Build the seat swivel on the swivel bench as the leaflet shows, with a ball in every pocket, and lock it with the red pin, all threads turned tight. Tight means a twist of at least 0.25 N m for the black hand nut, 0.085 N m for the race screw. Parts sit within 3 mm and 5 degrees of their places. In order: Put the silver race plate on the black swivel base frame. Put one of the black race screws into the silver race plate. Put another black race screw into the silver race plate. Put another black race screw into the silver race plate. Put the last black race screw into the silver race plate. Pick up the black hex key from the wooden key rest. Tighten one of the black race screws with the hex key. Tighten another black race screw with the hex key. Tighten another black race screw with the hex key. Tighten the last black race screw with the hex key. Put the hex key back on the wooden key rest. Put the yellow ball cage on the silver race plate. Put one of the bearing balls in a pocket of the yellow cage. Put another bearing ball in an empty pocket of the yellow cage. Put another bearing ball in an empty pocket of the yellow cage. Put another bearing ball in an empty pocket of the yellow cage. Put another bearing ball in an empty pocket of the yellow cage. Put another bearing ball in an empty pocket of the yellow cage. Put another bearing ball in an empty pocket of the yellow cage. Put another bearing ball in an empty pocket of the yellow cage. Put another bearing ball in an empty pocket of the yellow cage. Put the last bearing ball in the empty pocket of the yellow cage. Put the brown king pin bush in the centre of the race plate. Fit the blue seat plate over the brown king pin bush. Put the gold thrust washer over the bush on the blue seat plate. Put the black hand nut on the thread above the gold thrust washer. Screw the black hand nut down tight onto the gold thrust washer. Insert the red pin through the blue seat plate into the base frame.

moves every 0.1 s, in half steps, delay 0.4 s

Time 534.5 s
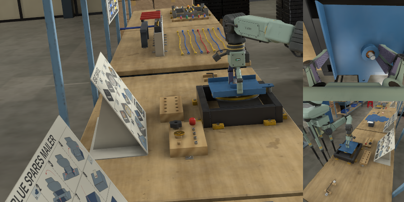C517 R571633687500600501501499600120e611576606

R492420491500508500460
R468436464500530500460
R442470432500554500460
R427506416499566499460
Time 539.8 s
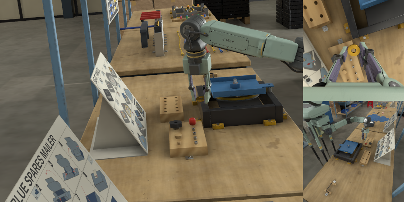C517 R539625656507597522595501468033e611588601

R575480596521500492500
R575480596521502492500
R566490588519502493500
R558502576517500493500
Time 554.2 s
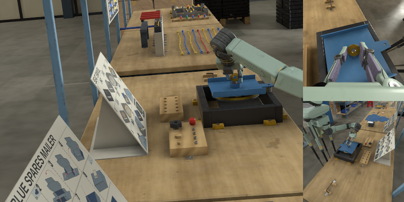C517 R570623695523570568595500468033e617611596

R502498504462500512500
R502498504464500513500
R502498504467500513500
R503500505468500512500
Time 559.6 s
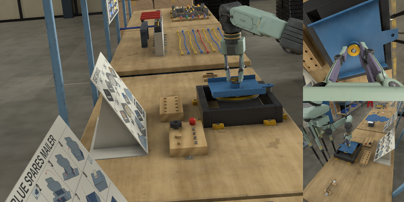C517 R570625697503600509595500468033e606575611

hold
R499500501500500500513
hold
hold
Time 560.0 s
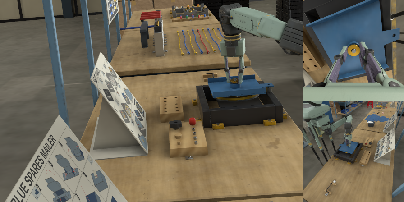C517 R570626697503600509595500468033e606576610

hold
hold
R501492499
R500476500500500500510
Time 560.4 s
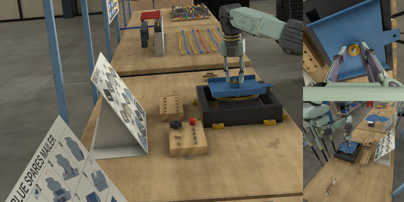C517 R570626698503600509595500468046e606576611

R487464488500492500500
R467460468499478499500
R445476445497462500500
R422496428496450502500
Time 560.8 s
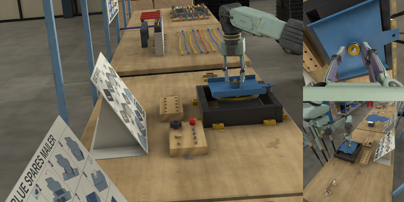C517 R570624697503600509595500468046e606575611

R412512416494444500500
R413516417496444499500
R410516414497442500500
R410514414496442502500
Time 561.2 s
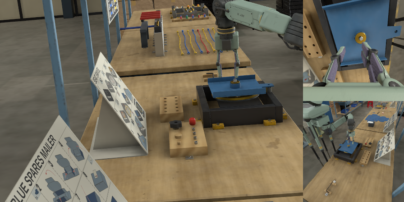C517 R558619686501600508600500494047e610572609

R412514416494442500500
R410514414494442500500
R412516416494444500500
R410516414496442499500
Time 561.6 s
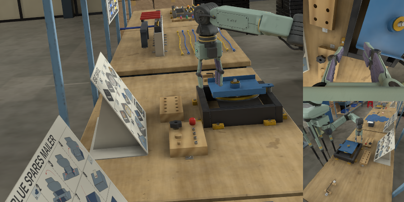C517 R539622668499600505593499536056e610572609

R418528424496446499500
R433546437496456499500
R455552460497472500500
R481544483497488503500
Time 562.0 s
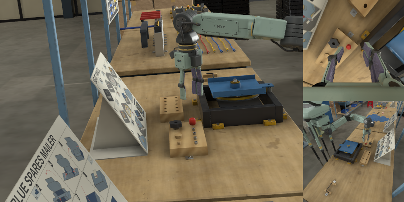C517 R520625650500600502570499572056e603574614

R496530496
hold
R499502501
hold
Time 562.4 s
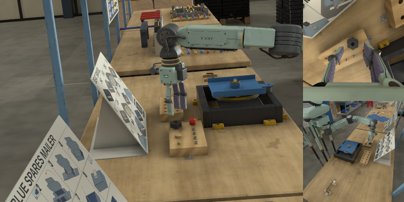C517 R510635640501600501551499586056e597580618

hold
R501502501
R501516501
R499530501
R499536501
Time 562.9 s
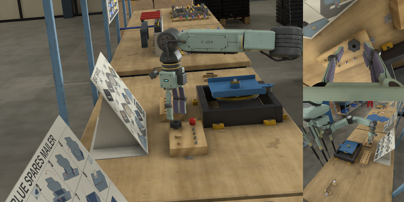C517 R510636640500600500552500586056e597580617

R499534501
R500522500
hold
hold
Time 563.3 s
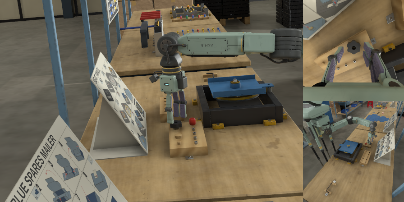C517 R510642640500600500552500586056e597582616

hold
R500500500500500500460
R500500500500500500460
R500500500500500500460
hold
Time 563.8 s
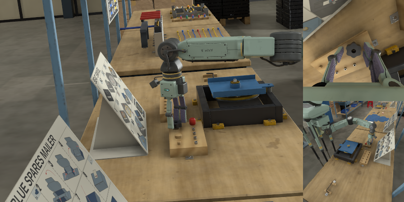C517 R510644640500600500552500586056e597584616

hold
R500500500500500500460
R500500500500500500460
R500500500500500500490
R500500500500500500490
R500500500500500500490
R500492500
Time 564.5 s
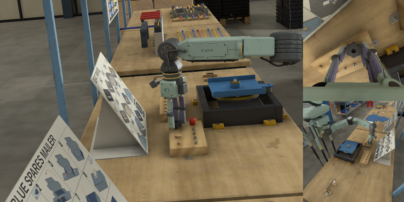C517 R510644640500600500552500586043e597584616

R500478500
R508452509500492500500
R521428521500478500500
R543424539500454500500
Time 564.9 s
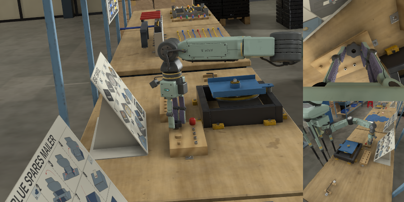C517 R510644640500600500551500586042e597583616

R567442563501428499500e535454485
R582464576501414499500e537466480
R587472580501412499500e536466484
R585474579501412499500e526476489
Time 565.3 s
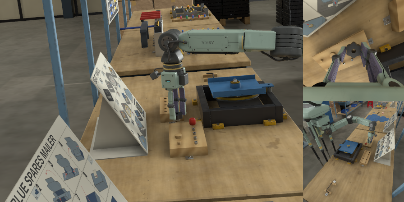C517 R513632644499600500541500591042e601575616

R587472583503408497500e518490489
R585474579503410497500e514488496
R587474580500410497500e508490500
R585474582500410497500e502490504
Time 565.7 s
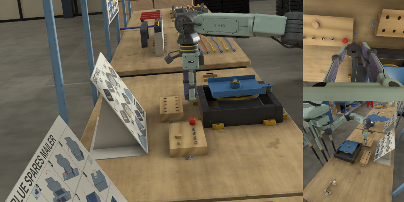C517 R531624660499600500479500598042e609568612

R584474580501412499500e498488509
R585476582501410499500e487500512
R581484575501414499500e477510514
R567498566503426497500e487492518
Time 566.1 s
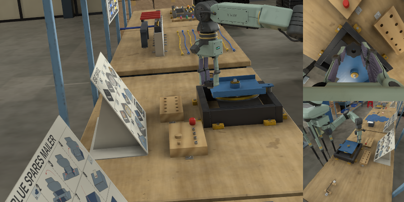C517 R551617679499600499418500557042e611565612

R543516541503454497500e495490512
R517524517501482499500
R502518504
hold
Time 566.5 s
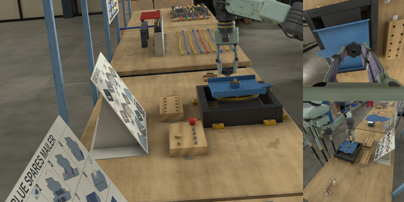C517 R567614693499600499400499504042e608564615

R500500500
hold
hold
hold
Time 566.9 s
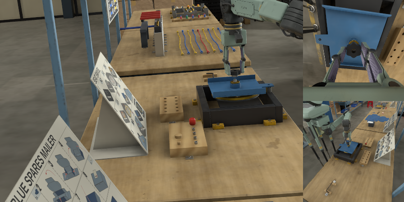C517 R570618697500600500400500490042e608564615

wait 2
R500504500500498500500
R501508499500496500500
R501508499500496500500
R500508500
R500506500
R500506500
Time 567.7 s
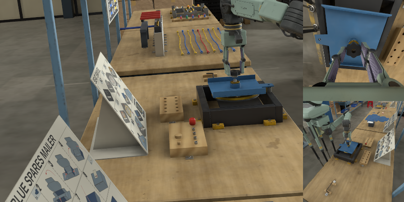C517 R571618697500600500401500489042e608564615

R500506500
R500504500
R500500500
hold
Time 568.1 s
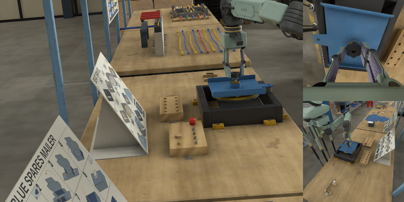C517 R571620697500600500401500488042e608564615

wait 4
R501498499500548500500
R501498499500596500500
R500498500500614500500
R500498500500614500500e471558496
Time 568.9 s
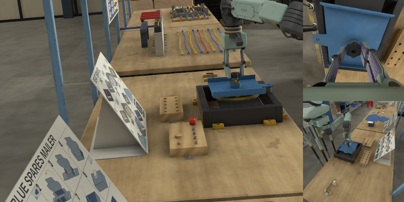C517 R571620697500600500400500492042e608564615

R500500500500614500500
R501500499500616500500e490524499
R501500499500614500500e499506499
R501500499500614500500e501498499
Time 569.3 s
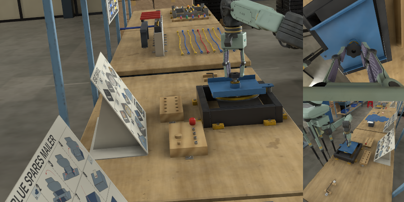C517 R570620697500600500420500560042e603574614

R500500500500614500500e497506500
R500500500500616500500e500502500
R501500499500614500500e503496500
R501500499500614500500e500500500
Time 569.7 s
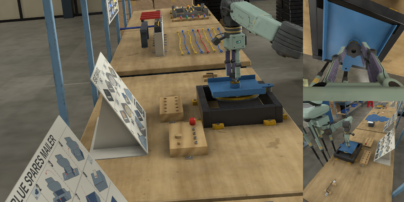C517 R570620697500600500505500600042e601578614

R501500499500614500500e503496500
R501500499499614499500e499504499
R501500499499616499500e499500501
R501500499500612500500e497506500
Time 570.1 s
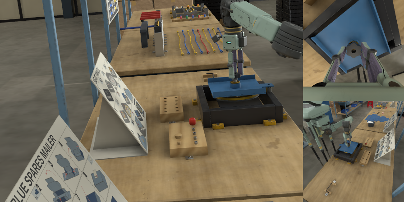C517 R570620697500600500572500570042e601578614

R501500499500614500500e501496501
R501500499499616499500e501496499
R501500499500614500500e501496501
R501500499500612500500e497506500
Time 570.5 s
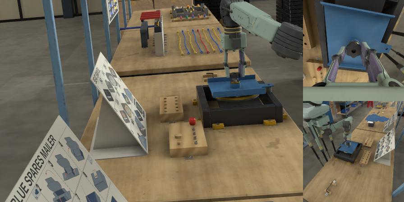C517 R570620697500600501600500493042e601579614

R501500499500612500500e499502501
R501500499500614500500e501494501
R501500499500614500500e500500500
R501500499500614500500e503494500
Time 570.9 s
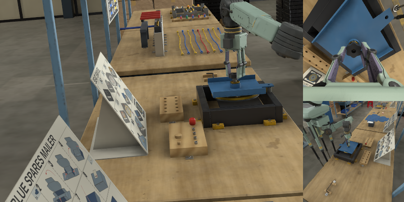C517 R570620697500600500559500420042e601579614

R501500499500612500500e497506500
R501500499500606500500
R501500499500566500500
R500498500500524500500
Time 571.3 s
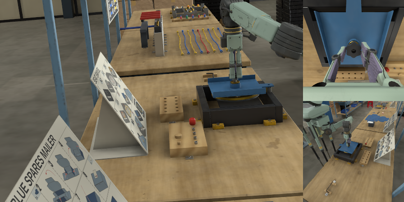C517 R570621697500600500478500402042e601578614

hold
hold
R501500499500500500510
R501500499500500500509
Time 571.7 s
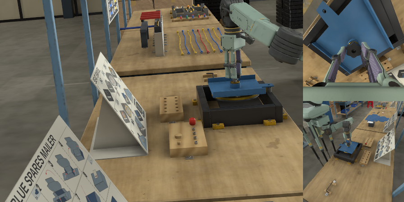C517 R571621697500600500433500426042e599582615

hold
hold
R499500501500492500500
R499500501500452500500
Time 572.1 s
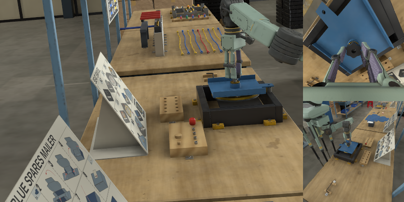C517 R571621697500600500433500426051e599582614

R500500500500408500500e521456497
R499498499500388500500
R500498500500386500500
R500500500500386500500e518464500
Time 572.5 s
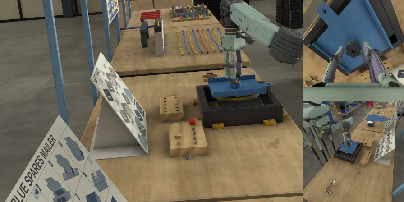C517 R571621697500600500454500411051e599581615

R500500500500382500500e511480499
R499500499500382500500e500504497
R499500499500386500500e500504497
R500500500500386500500e501500499
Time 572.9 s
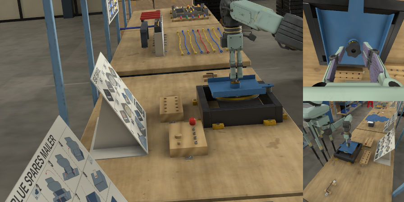C517 R571620697501600500538500407051e604571614

R500500500499384501500e501500499
R500500500500382500500e504494498
R500500500500382500500e501500499
R500500500500386500500e499506499
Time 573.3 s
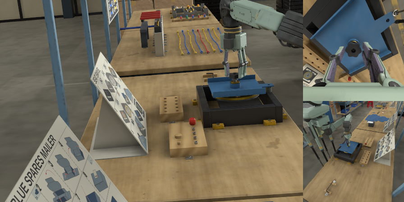C517 R570620697501600500591500458051e605570614

R500500500500384500500e500502500
R499500499500384500500e499504499
R501500499500386500500e503494500
R501500499500384500500e501500499
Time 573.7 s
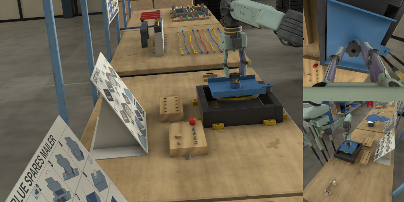C517 R570621697500600500590500543051e605570614

R500500500500382500500e497506500
R500500500500384500500e500498503
R500500500500382500500e500500500
R501500501500386500500e501494501
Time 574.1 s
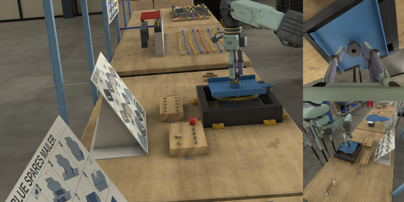C517 R571620697500600500515500599051e605570614

R501500501500386500500e499498501
R500500500499384499500e499496504
R500500500500392500500e500498503
R500500500500432500500
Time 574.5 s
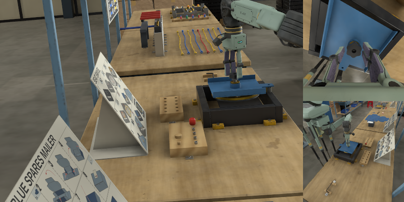C517 R571621697500600500442499581051e605570614

R500500500500476500460
R500500500500496500460
R500500500500500500460
R500500500500502500460
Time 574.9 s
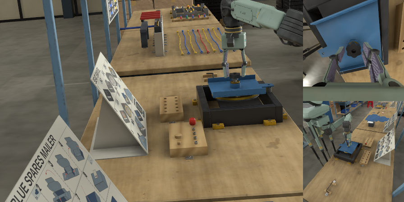C517 R571620697500600500403500522051e606569614

R500500500500502500490
R500500500500500500490
R500500500500500500490
hold
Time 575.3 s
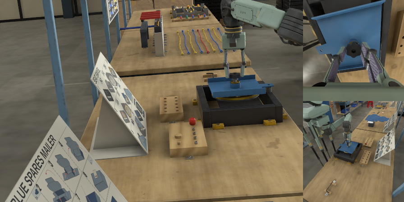C517 R571620697500600500402500521042e606569614

R500500500500508500500
R500500500500548500500
R500500500500592500500e476548497
R500500500500614500500
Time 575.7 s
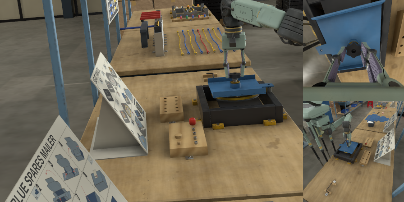C517 R571620697500600500402500521042e606569614

R500500500500618500500e484534499
R500500500500616500500e493518499
R500500500500616500500e501500499
R501500499500616500500e497504503
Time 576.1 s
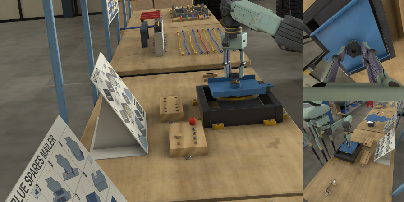C517 R570621697499600500429500570042e602577614

R501500499500616500500e500502500
R501500499500614500500e499502501
R501500499500616500500e501496501
R501500499499618499500e501494501
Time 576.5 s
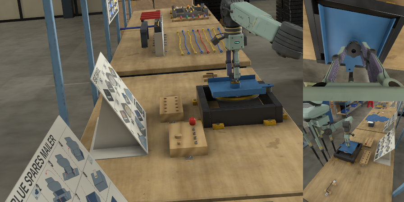C517 R570621697499600500519500598042e601579614

R501500499500616500500e499502501
R501500499500616500500e501496501
R501500499500616500500e499500501
R501500499500614500500e501496501
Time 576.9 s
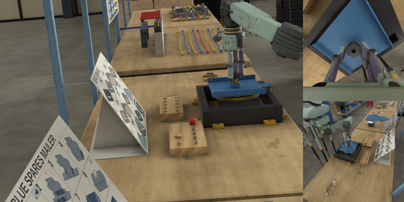C517 R570621697500600501582500558042e601578614

R501500499499614501500e496506502
R501500499499614501500e499500501
R501500499500616500500e500500500
R501500499500616500500e501500499
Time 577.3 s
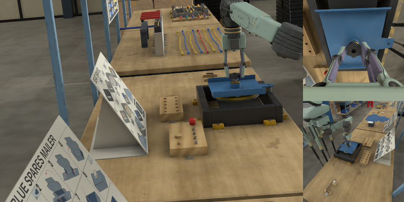C517 R570621697500600501593500464042e601578614

R501500499500618500500e503494500
R501500499500618500500e500500500
R501500499500616500500e503494500
R501500499500614500500e497506500
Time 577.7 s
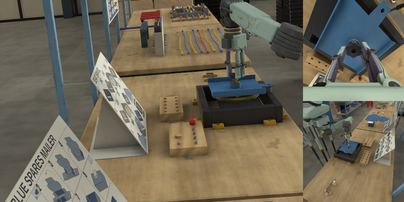C517 R570621697500600500544500410042e600579614

R501500499500610500500
R500500500500570500500
hold
R500500500500504500500
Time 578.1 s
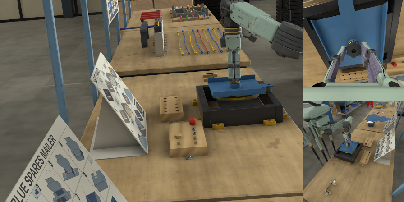C517 R571621697500600500449500414042e600579614

hold
R500500500500500500510
R500500500500500500509
hold
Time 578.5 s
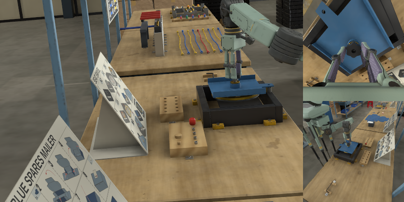C517 R571621697500600500433500426042e599582615

hold
R500500500500492500500
R500500500500452500500
R500500500500408500500e521458495
R500500500500388500500
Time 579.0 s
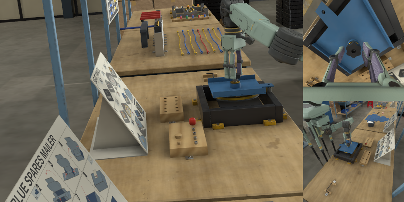C517 R571621697500600500433500426051e599582615

R499500499500384500500
R499500499500384500500e521464497
R500498500501386501500e514478499
R500500500500386500500e503496500
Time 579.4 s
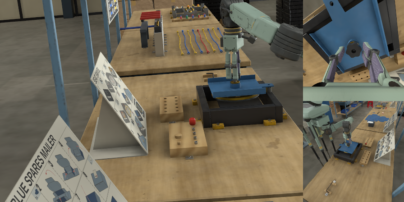C517 R571621697500600499473500404051e602575614

R500500500500386500500e499504499
R499500499500384500500e499506499
R499500499500384500500e499504499
R500500500500382500500e503496500
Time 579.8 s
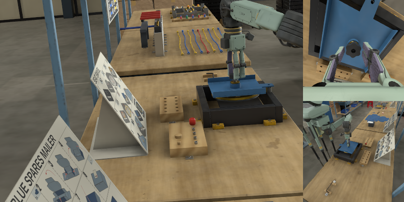C517 R570621697500600500565500424051e605570614

R500500500500384500500e501500499
R500500500500386500500e499506499
R500500500500384500500e500500500
R500500500500386500500e499504499
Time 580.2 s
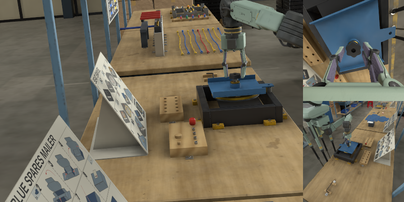C517 R570621697500600500600500491051e605570614

R501500499500384500500e503496500
R501500499500382500500e500498503
R500500500500382500500e501496501
R500500500500386500500e501496501
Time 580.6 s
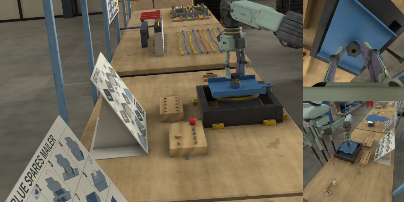C517 R570621697500600500572500570051e605571614

R500500500500386500500e496506502
R500500500500384500500e499500501
R500500500500382500500e499500501
R503500500499382499500e499498501
